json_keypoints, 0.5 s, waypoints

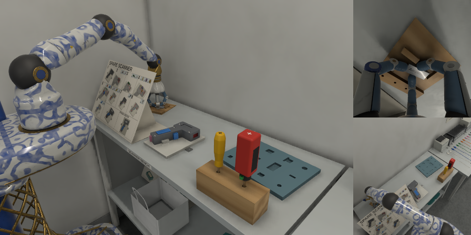R 627 162 804, 0 1 -100, 48 -88 -1, 23, tips 0 -19 132, 18 9 132, -18 10 132. Base. Camera -65 -868 1303, 57 71 -42, 77 -64 -5
{"arm": {"points": [627.5, 160.4, 924.0, 616.9, 181.1, 804.3, 637.7, 142.9, 803.8], "thumb": [0.0, -19.0, 132.0], "index": [17.6, 9.3, 132.4], "middle": [-17.7, 9.8, 132.4]}, "base": [0.0, 0.0, 0.000]}

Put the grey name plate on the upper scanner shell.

{"arm": {"points": [626.8, 157.6, 948.9, 619.8, 172.0, 829.1, 633.5, 146.7, 828.7], "thumb": [0.0, -17.4, 130.8], "index": [14.5, 8.3, 130.3], "middle": [-14.8, 8.7, 130.4]}, "base": [0.1, 0.3, 0.000]}
